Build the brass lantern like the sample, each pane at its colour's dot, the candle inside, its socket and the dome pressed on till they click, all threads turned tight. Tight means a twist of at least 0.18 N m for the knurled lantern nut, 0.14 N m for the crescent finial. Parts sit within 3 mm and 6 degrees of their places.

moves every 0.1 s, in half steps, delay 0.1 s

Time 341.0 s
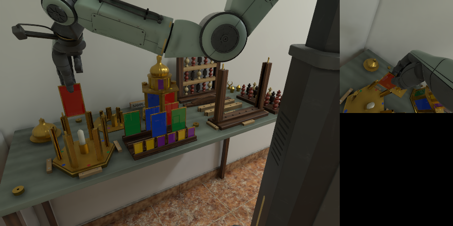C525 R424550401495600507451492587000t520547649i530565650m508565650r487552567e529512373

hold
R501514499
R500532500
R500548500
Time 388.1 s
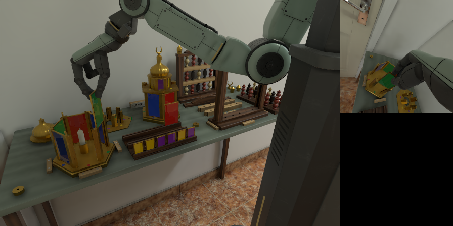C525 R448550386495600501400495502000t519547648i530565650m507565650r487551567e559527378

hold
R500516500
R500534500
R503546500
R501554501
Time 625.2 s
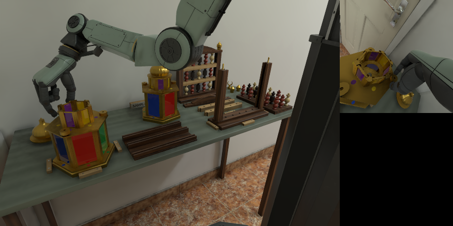C525 R415568396499600499434498425015t517532649i524578650m508554584r487550575e507520383

Rt486508500i512492500
Rt494509499i505492499
Rt503510499i498491498
Rt508511499i494490498
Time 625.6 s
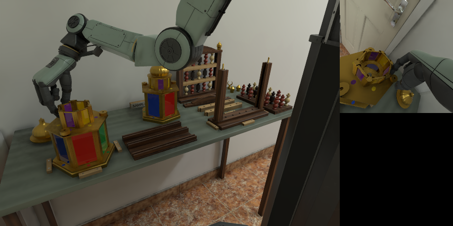C525 R415568396499600499434498425002t503541649i538569650m508554584r487550575e507520383

Rt510506500
Ri495493498
Rt509505499i495494497
Rt510505499i495494497
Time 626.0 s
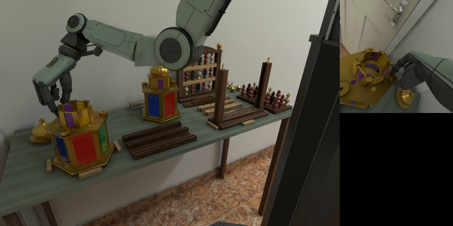C525 R415568396499600499434498425000t506542649i534568651m508554584r487550575e507520383

Rt511505498i494494497
Rt512506498i494494497
Rt512507498i493493497
Rt512508498i494492497
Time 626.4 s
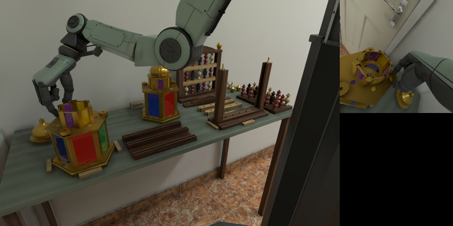C525 R414568396499600499434498425006t511538649i528573651m508554584r487550575e507520383

Rt511509497i496491497
Rt505499500i497500500
Rt503497500i499503500
Rt502496500i500505500
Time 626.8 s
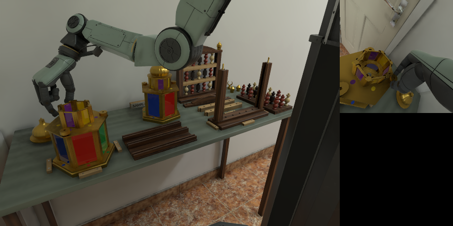C525 R414568397499600499434498425011t519535649i521575651m508554584r487550575e507520383

Rt499497500i503503500
Rt491500500i508500500
Rt485504500i513496500
Rt485508500i514493500
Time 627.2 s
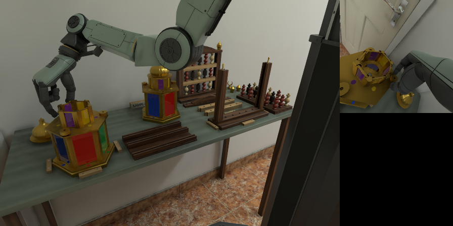C525 R415568396499600499434498425015t514532649i527578651m508554584r487550575e507520383

R500500500t491509499i508492499
Rt500509499i501491498
Rt507510499i495490498
Rt509510499i494490498
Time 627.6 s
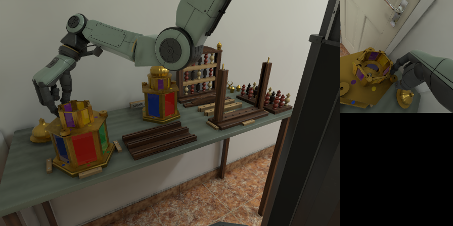C525 R415568396499600499434498425000t504542648i537568650m508554584r487550575e507520383

Rt509505500i495493498
hold
Rt509505499i495494497
Rt510505498i494494497
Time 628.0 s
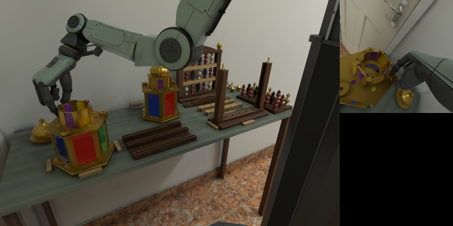C525 R415568396499600499434498425001t507542649i534569651m508554584r487550575e507520383

Rt511505498i493494497
Rt511506498i493493497
Rt511508498i494492497
Rt510509497i495491497
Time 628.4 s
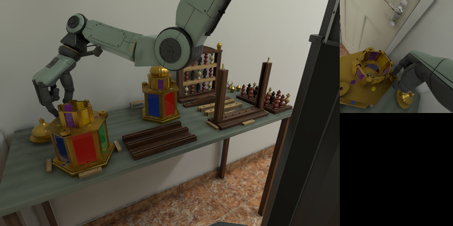C525 R414568396499600499434498425007t514537649i526573651m508554584r487550575e507520383

Ri497491497
Rt503498500i498502500
Rt502495500i500505500
Rt500496500i501505500
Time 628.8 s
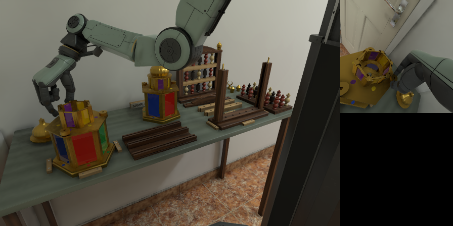C525 R414568397499600499434498425011t519535649i521575650m508554584r487550575e507520383

Rt494498500i506502500
Rt487503500i511498500
Rt484507500i514494500
Rt489509500i511492500
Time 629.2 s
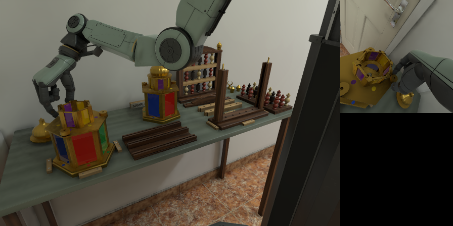C525 R415568396499600499434498425013t510533649i530577650m508554584r487550575e507520383

Rt497509499i504492499
Rt504510499i497490498
Rt508510499i494489497
Rt509506500i495493498
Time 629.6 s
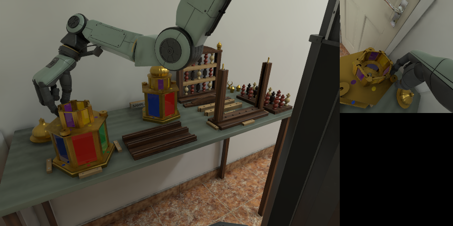C525 R415568396499600499434498425000t505543648i536568650m508554584r487550575e507520383

Rt509505500
Rt509505499i495494498
Rt510504499i494494498
Rt511505498i494494497
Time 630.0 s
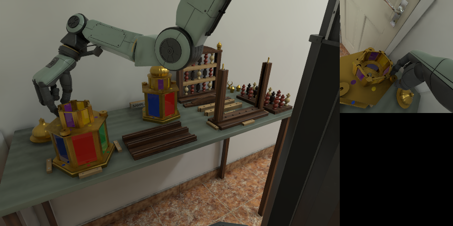C525 R415568396499600499434498425001t507541649i533569651m508554584r487550575e507520383

Rt512506498i494494497
Rt512507498i494493497
Rt512509497i494492497
Rt510510497
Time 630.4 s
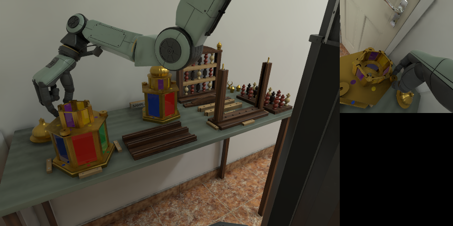C525 R414568396499600499434498425008t514536649i525573651m508554584r487550575e507520383

Rt505500500i497501500
Rt503497500i499504500
Rt502496500i500505500
Rt498497500i504503500
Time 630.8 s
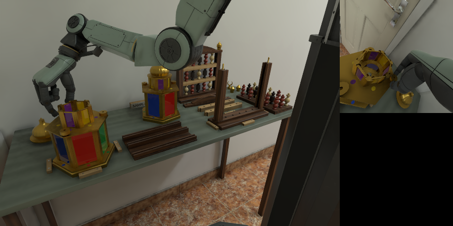C525 R414568397499600499434498425013t519533649i521577651m508554584r487550575e507520383

Rt490500500i509500500
Rt485505500i514495500
Rt485508500i513492500
Rt493509499i507492499
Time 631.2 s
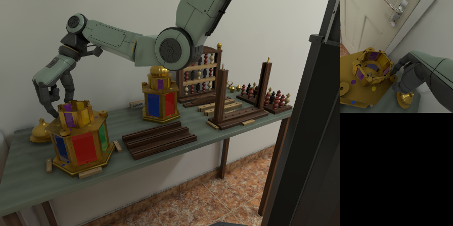C525 R415568396499600499434498425011t508534649i533576651m508554584r487550575e507520383

Rt501510499i499491498
Rt508511499i495490498
Rt508510499i494490498
Rt509506500i495493498
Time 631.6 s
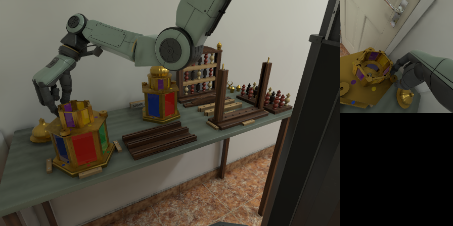C525 R415568396499600499434498425000t505543649i536568650m508554584r487550575e507520383

Rt509505499i495493497
Rt510505499i494494497
Rt511505499i494493497
Rt512506498i494493497
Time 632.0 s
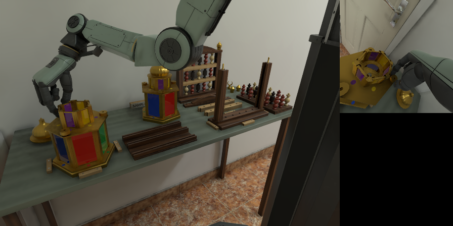C525 R415568396499600499434498425003t508540649i532571651m508554584r487550575e507520383

Rt512507498i494492497
Rt511508497i494492497
Rt509509497i495491497
Rt507510497
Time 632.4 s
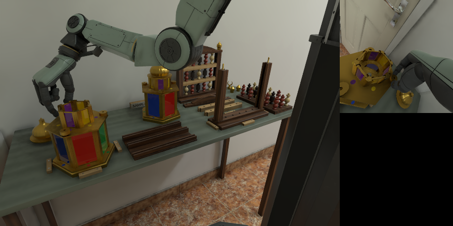C525 R414568397499600499434498425008t517536649i524574651m508554584r487550575e507520383

Rt502498500i498503500
Rt501495500i500505500
Rt499496500i502505500
Rt493498500i507502500
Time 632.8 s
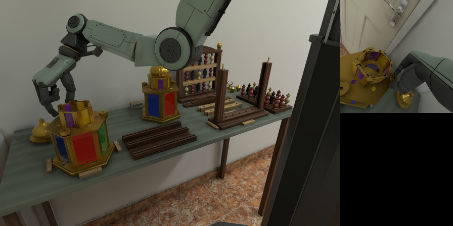C525 R415568396499600499434498425013t520533649i521577651m508554584r487550575e507520383

Rt487503500i513497500
Rt485507500i514493500
Rt490509499i510492499
Rt498509500i502491499
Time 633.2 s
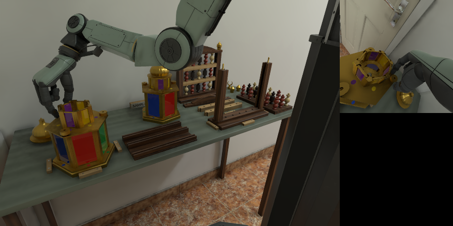C525 R415568396499600499434498425009t505536649i536574651m508554584r487550575e507520383

Rt505510499i496490498
Rt508510499i493489497
Rt508505500i495493498
Rt508505500i495494498
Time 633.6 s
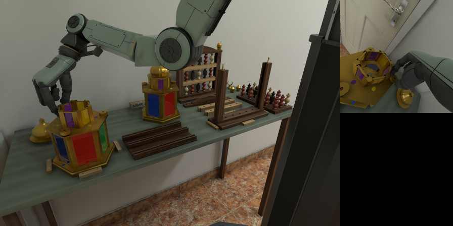C525 R415568396499600499434498425000t506543648i535567650m508554584r487550575e507520383

Rt509504499i495494498
Rt510505498i495494497
Rt511505498i494494497
Rt512506498i494494497
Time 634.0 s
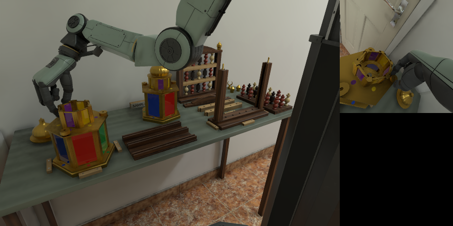C525 R415568396499600499434498425003t509540649i531570651m508554584r487550575e507520383

Rt512507498i494493497
Rt511509497i495492497
Ri496491497
Rt504499500i497501500
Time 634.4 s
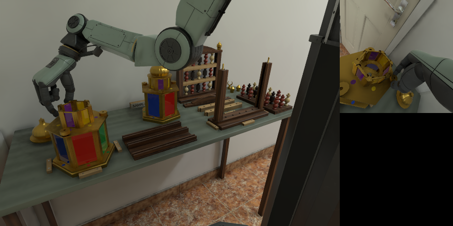C525 R414568397499600499434498425009t518536649i523574650m508554584r487550575e507520383

Rt502496500i499504500
Ri501505500
Rt496498500i505503500
Rt489502500i511499500
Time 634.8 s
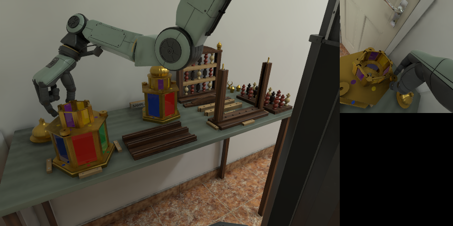C525 R415568396499600499434498425015t520532649i522578650m508554584r487550575e507520383

Rt484506500i514494500
Rt486508500i512492500
Rt494509499i505492499
Rt503510499i498491498
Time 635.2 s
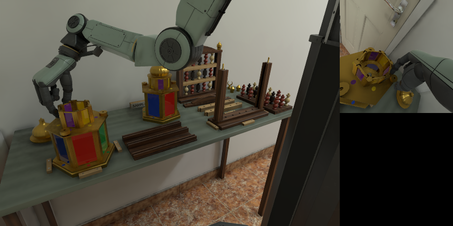C525 R415568396499600499434498425006t503538649i538572651m508554584r487550575e507520383

Rt508511499i494490498
Rt510506500
Ri495493498
Rt509505499i495493497
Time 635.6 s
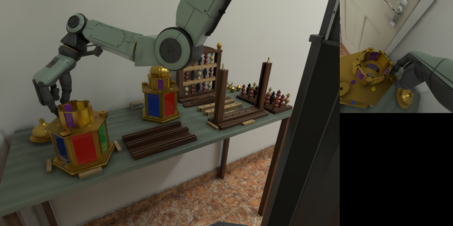C525 R415568396499600499434498425000t506542649i535568651m508554584r487550575e507520383

Rt510505499i494494497
Rt511505499i494494497
Rt513506498i494493497
Rt513507498i494492497
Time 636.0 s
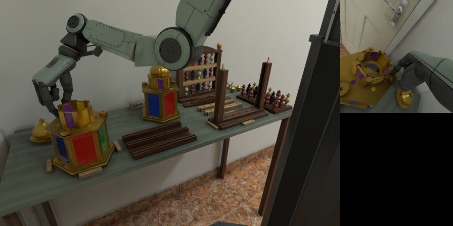C525 R414568396499600499434498425005t509539649i530572651m508554584r487550575e507520383

Rt511508497i494491496
Rt510509497i496491497
Rt504499499i497500499
Rt502497500i499503500
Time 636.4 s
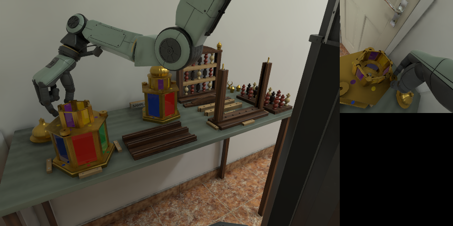C525 R414568397499600499434498425009t519536649i522574650m508554584r487550575e507520383

Rt501495500i500505500
Rt498497500i502503500
R500500500t491500500i508500500
Rt486505500i513496500
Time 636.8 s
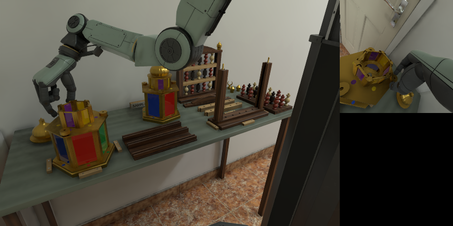C525 R415568396499600499434498425015t519532649i523578650m508554584r487550575e507520383

Rt485508500i514493500
Rt491508500i508492500
Rt500509500i501491499
Rt507510499i496490498
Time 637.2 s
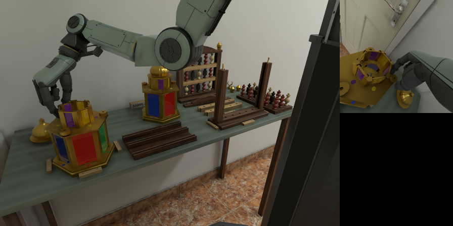C525 R415568396499600499434498425004t503539649i538571651m508554584r487550575e507520383

Rt509510499i494490497
Rt508505500i495493498
Rt508504500i495494498
Rt509504499i495494497
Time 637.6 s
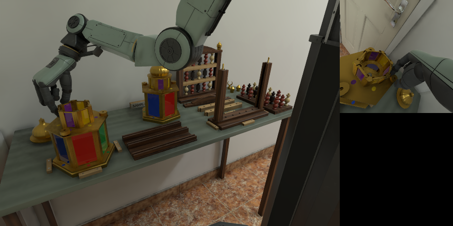C525 R415568396499600499434498425000t506543649i534568651m508554584r487550575e507520383

Rt510505498i494494497
Rt511505498i494494497
Rt511506498i493493497
Rt511508498i494492497
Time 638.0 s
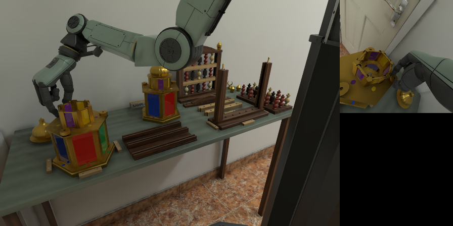C525 R414568396499600499434498425005t512538649i529572651m508554584r487550575e507520383

Rt510509497i495492497
Rt509510497
Rt503498500i498502500
Rt501496500i499505500
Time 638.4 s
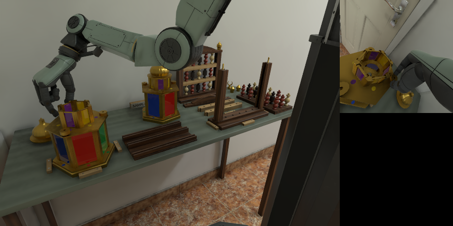C525 R414568397499600499434498425009t519536649i521574650m508554584r487550575e507520383

Rt500496500i501505500
Rt495498500i506502500
Rt488502500i512498500
Rt484507500i514493500
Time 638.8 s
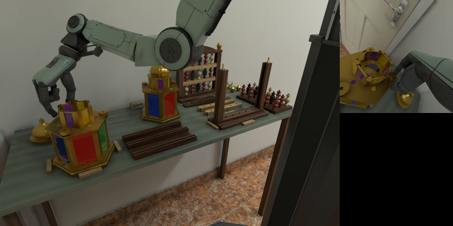C525 R415568396499600499434498425015t517532649i525578651m508554584r487550575e507520383

Rt488509499i511492499
Rt496509499i503492499
Rt504510499i497491498
Rt508510499i494490498
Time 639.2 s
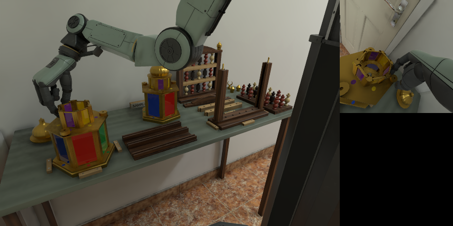C525 R415568396499600499434498425001t503541648i537569650m508554584r487550575e507520383

Rt509506500
Rt509505500i496493498
Rt509505499i495494497
Rt510504499i494494497
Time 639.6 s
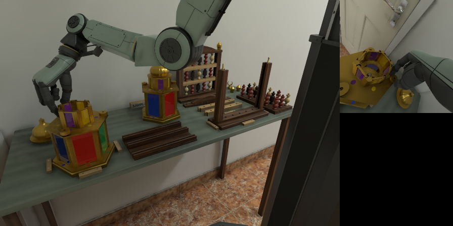C525 R415568396499600499434498425000t506543649i534568650m508554584r487550575e507520383

Rt511505498i493494497
Rt512506498i493494497
Rt513507498i494493497
Rt512509498i495492497
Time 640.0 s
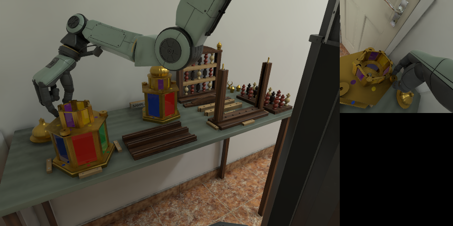C525 R414568396499600499434498425007t512537649i527573650m508554584r487550575e507520383

Rt510510497
Rt504499500i497501500
Rt503496500i499503500
Rt502495500i500504500
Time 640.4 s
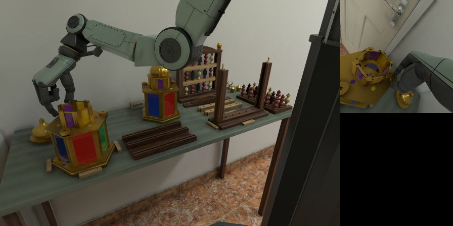C525 R414568397499600499434498425010t518535649i521575651m508554584r487550575e507520383

Rt498497500i504503500
Rt490501500i509500500
Rt485505500i514495500
Rt485508500i513492500
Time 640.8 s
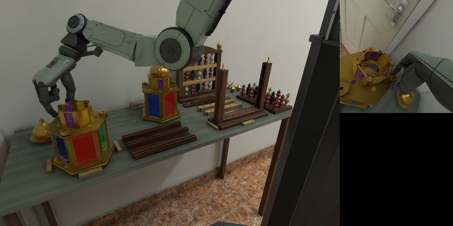C525 R415568396499600499434498425014t513532649i528578651m508554584r487550575e507520383

Rt493509499i507492499
Rt501510499i499491498
Rt508511499i495490498
Rt508509499i494490498
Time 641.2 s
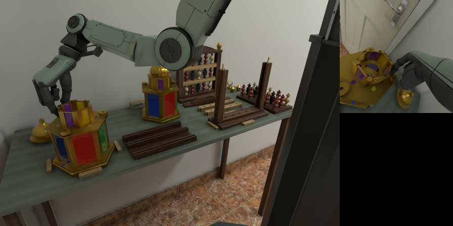C525 R415568396499600499434498425000t504543648i537568650m508554584r487550575e507520383

Rt509505500i495493498
Rt509504499i495493497
Rt510505499i494494497
Rt511505498i494494497
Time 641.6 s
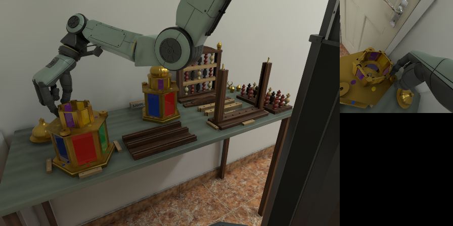C525 R415568396499600499434498425001t507541649i534569651m508554584r487550575e507520383

Rt511506498i494493497
Rt511507498i494493497
Rt510508498i494492497
Rt509509497i495491497
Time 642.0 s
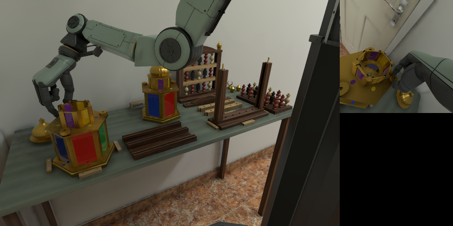C525 R414568396499600499434498425007t515537649i526573651m508554584r487550575e507520383

Rt508510497
Rt503497500i498503500
Rt501495500i499505500
Rt499496500i502505500
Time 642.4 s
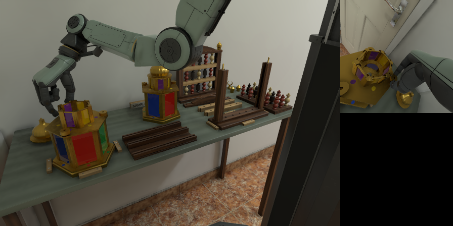C525 R414568397499600499434498425011t520535649i521575650m508554584r487550575e507520383

Rt493499500i507502500
Rt487503500i513497500
Rt484507500i514493500
Rt489508500i509492500
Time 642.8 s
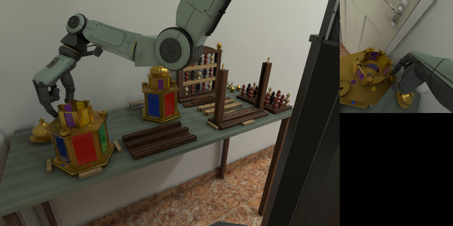C525 R415568396499600499434498425013t510534649i531577651m508554584r487550575e507520383

Rt498509499i502492499
Rt506510499i496490498
Rt509511499i494489497
Rt508505500i495493498
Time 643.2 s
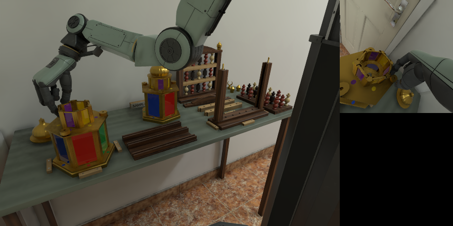C525 R415568396499600499434498425000t505543649i536568650m508554584r487550575e507520383

Rt509505500
Rt509504499i495494497
Rt510505498i495494497
Rt511505498i494494497
